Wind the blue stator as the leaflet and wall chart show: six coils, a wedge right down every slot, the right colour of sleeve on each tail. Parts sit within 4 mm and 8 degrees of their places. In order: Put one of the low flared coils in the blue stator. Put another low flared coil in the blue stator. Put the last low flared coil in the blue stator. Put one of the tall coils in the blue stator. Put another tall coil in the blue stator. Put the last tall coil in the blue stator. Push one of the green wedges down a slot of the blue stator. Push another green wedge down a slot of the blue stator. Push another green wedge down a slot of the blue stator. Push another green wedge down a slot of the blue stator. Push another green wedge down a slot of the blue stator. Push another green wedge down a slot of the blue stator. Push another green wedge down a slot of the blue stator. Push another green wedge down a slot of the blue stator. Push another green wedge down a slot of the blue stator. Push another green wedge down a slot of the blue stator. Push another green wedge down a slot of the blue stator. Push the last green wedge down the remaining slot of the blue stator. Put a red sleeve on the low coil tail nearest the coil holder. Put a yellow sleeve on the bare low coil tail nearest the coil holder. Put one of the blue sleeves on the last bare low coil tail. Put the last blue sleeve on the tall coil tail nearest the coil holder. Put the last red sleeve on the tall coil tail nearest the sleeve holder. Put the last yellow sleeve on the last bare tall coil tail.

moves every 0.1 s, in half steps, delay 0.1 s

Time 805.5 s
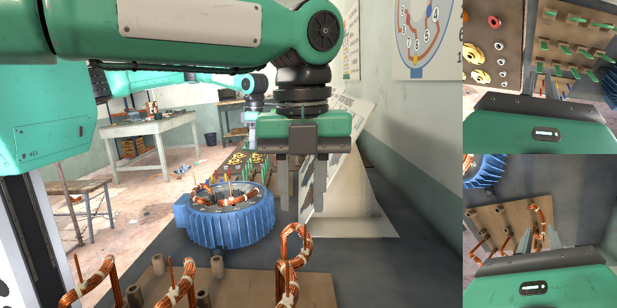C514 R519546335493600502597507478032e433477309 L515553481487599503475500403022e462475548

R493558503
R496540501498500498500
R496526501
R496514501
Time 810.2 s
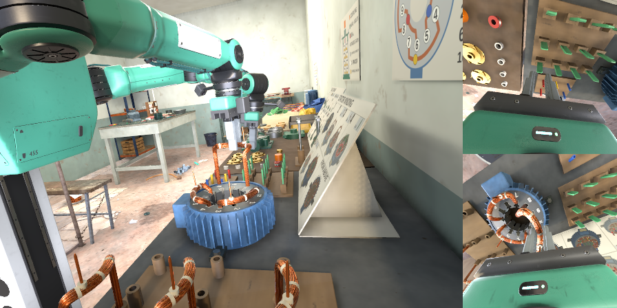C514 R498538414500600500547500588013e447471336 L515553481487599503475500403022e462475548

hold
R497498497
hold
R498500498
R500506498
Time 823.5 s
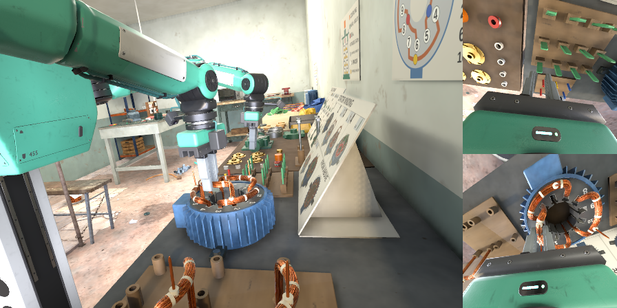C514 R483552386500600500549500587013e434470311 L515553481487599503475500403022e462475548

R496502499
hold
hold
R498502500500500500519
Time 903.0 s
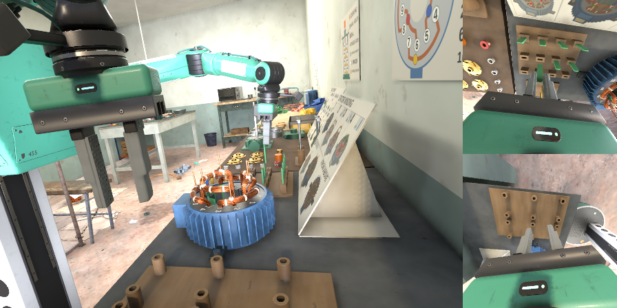C514 R468527317501600500400501496032e385471274 L525545465487599504466500406014e472469531

L474450458500542500500
L464466441500540500500
L460472430500540500500
L458476429500540500500e514482454
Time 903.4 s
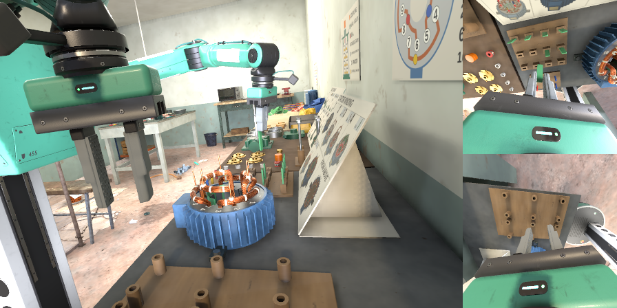C514 R468527317501600500400501496032e385471274 L521534457489599508440500420014e472464528

L459476427500540500500
L458476429500540500500
L458476429500540500500
L458476429498538500500
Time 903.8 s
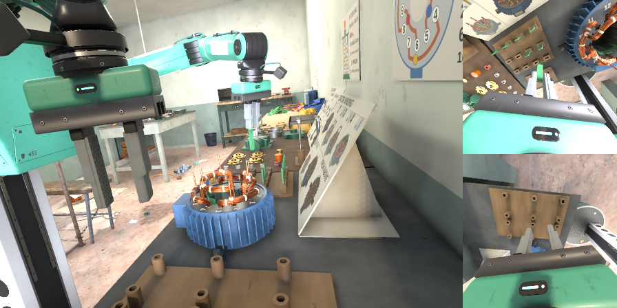C514 R468527317501600500400501496032e385471274 L512529441492599511419500441014e475461518

L460476430498538500500e510486443
L460476430500540500500e509486441
L459476427500540500500e508486436
L458478429500540500500
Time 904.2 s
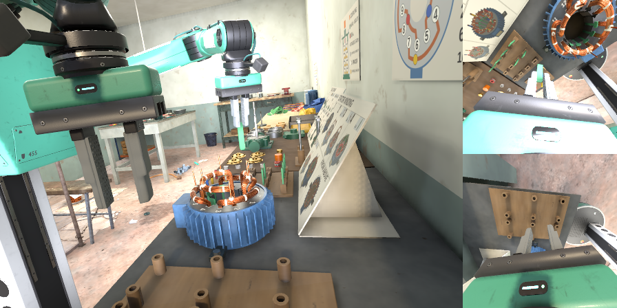C514 R468527317501600500400501496032e385471274 L503524424496599513405500470014e477457504

L462480432498540500500
L465486437498540500500
L470504450500540502500
L478534469500540500500e506518464
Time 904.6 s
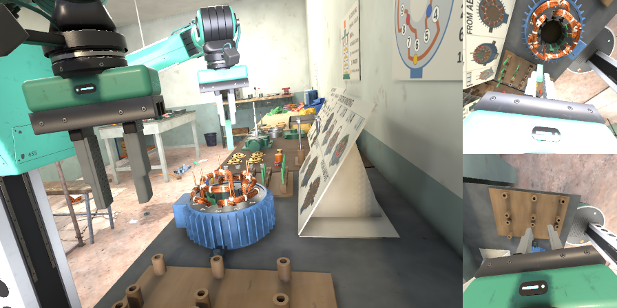C514 R468527317501600500400501496032e385471274 L496521411500599513400500495014e478456495

L489558485498536500500e508530483
L497570497498530500500e508534490
L498568502500520500500e508536492
L498556502
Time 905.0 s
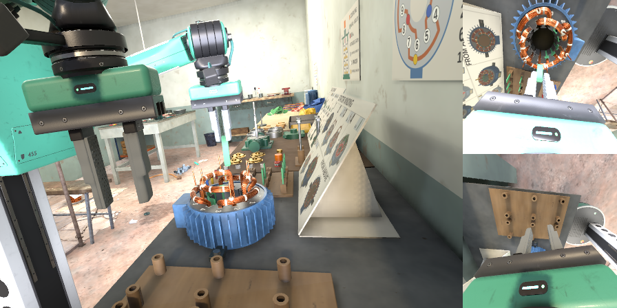C514 R468527317501600500400501496032e385471274 L493531406503599513402500522014e479461491

L498538502
L498524502
L499514504
L499506504
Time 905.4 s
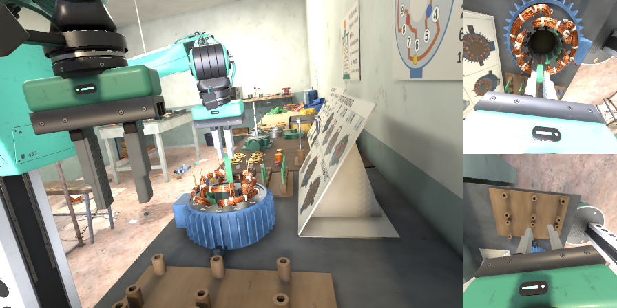C514 R468527317501600500400501496032e385471274 L493541406503599513403500525014e480466490

hold
hold
L499502504
L499508506
L499510506
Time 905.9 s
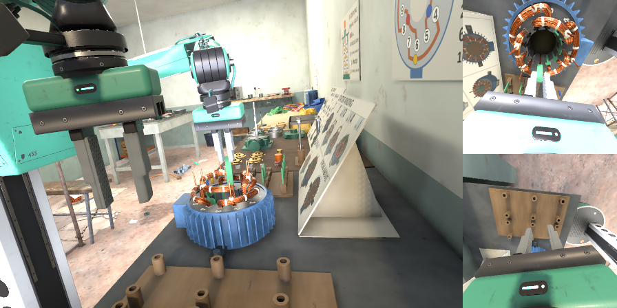C514 R468527317501600500400501496032e385471274 L493542406503599513403500525014e481467490

L499510504
L500512502
L498514502
L498510502
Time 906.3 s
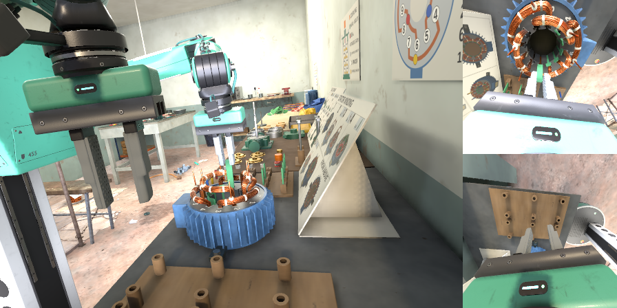C514 R468527317501600500400501496032e385471274 L494545406503599513403500525014e481469490

hold
hold
hold
L497508503
L497520503
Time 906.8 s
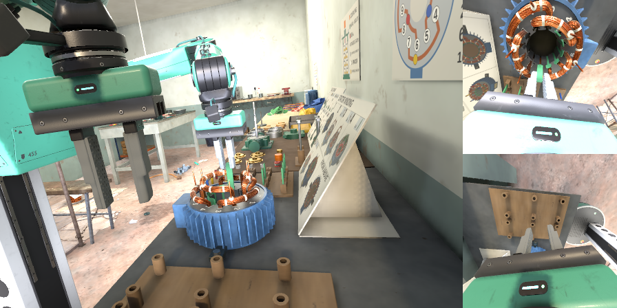C514 R468527317501600500400501496032e385471274 L493546406503599513403500525014e481470490

L497536503500500498500
L498544502e502520490
L498542502e502520492
L499530504e501516494
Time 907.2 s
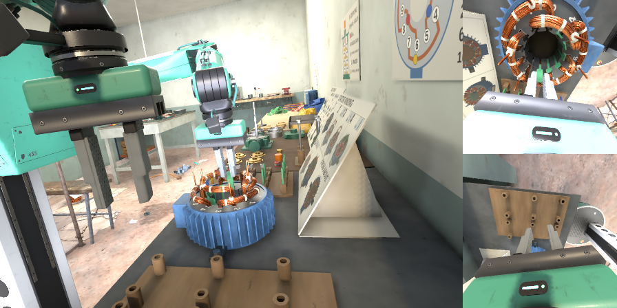C514 R468527317501600500400501496032e385471274 L493553406504599513403501525014e481473489

L499514504
hold
L499500504
hold
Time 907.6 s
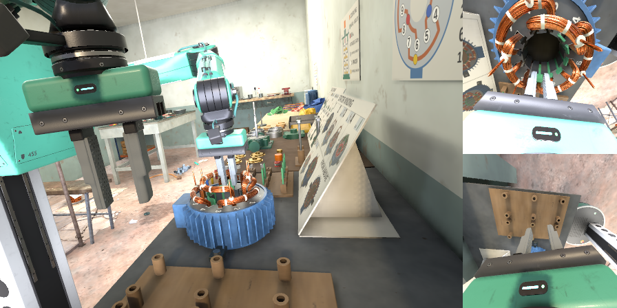C514 R468527317501600500400501496032e385471274 L493557406504599513403501525014e481475488

L499500504500500500510
L499498504500500500507
hold
hold
L498496500
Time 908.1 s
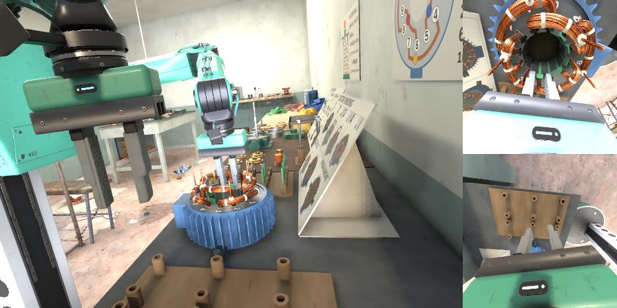C514 R468527317501600500400501496032e385471274 L493557407504599513403501525021e481475488

L498486500
L498470500
L497438497
L497412495498494500500e494454499
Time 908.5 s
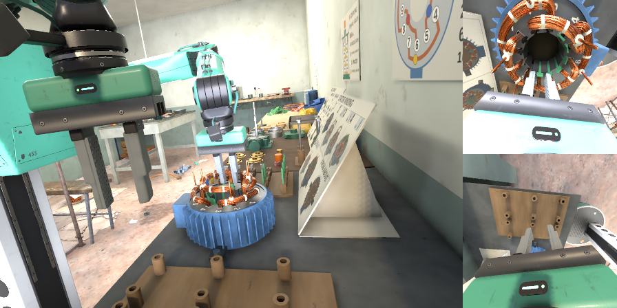C514 R468527317501600500400501496032e385471274 L493554406504599513403501525021e481473488

L497410495496482499500
L498430500496470501500
L505462515493462503500
L514488532494460501500
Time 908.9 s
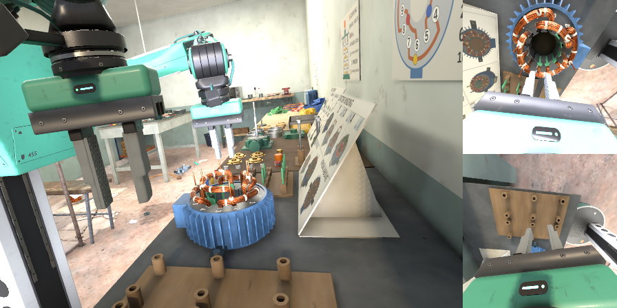C514 R468527317501600500400501496032e385471274 L493537405502599511401501510021e480465492

L519506543494460501500
L520512549492462500500
L521516552492460498500e496508554
L521516552494460499500e495508550
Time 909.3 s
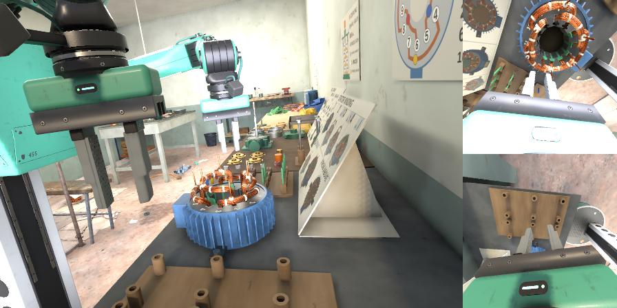C514 R468527317501600500400501496032e385471274 L497538413500600507401501485021e480466500

L524516550494462499500e494510548
L523518552492462498500e491510549
L523516552493460496500e489508551
L523514552495460497500e490512547
